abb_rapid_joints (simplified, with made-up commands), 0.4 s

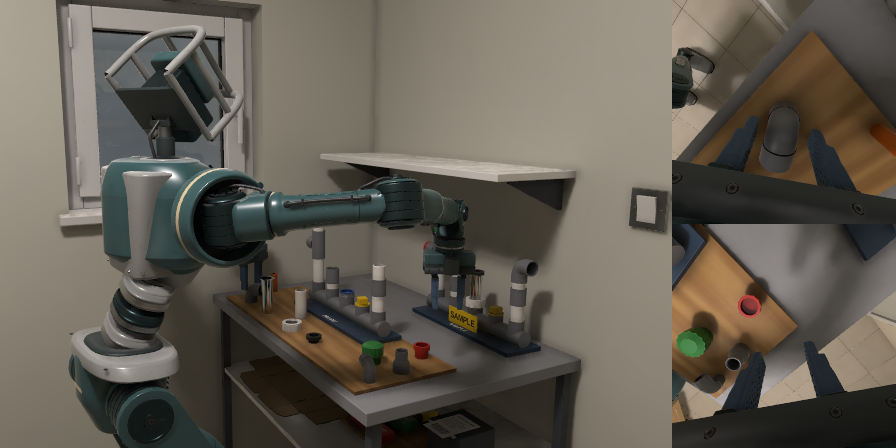R joints 99 42 -110 73 -79 79 -23, 559 -298 156, 0 1 -100, 78 -62 0, 43. L joints 95 67 -117 94 -90 68 -40, 445 403 66, -1 1 -100, 92 40 0, 54. Torso joints 371. Base. Camera -467 -1249 568, 59 79 -17, 80 -60 1
T_ROB_R: MoveAbsJ [99.2,42.1,-110.0,73.0,-79.1,78.7,-23.0], v10, fine, tool0;
T_ROB_R: g_MoveTo 43.3;
T_ROB_L: MoveAbsJ [95.1,66.6,-117.2,93.7,-89.6,67.9,-40.1], v10, fine, tool0;
T_ROB_L: g_MoveTo 54.4;
Set_torso [370.9];
Set_base [0.0,0.0,0.0];

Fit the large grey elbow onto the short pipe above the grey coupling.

T_ROB_L: MoveAbsJ [90.3,64.6,-117.9,90.8,-90.5,62.9,-40.5], v100, fine, tool0;
